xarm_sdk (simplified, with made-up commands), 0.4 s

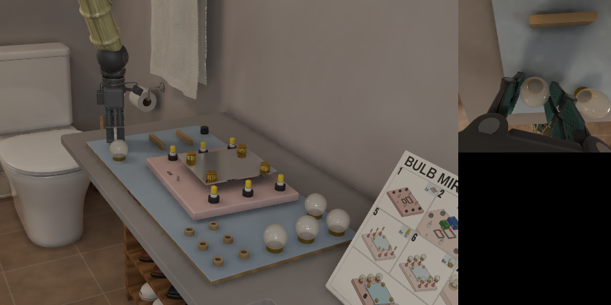R 667 54 51, 0 0 -100, -50 -87 0, 48. Camera -125 -1363 652, 61 70 -38, 76 -65 4
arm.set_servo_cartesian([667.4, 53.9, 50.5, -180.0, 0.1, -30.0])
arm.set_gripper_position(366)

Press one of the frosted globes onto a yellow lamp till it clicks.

arm.set_servo_cartesian([669.6, 44.1, 74.9, -180.0, 0.1, -31.7])
arm.set_gripper_position(305)
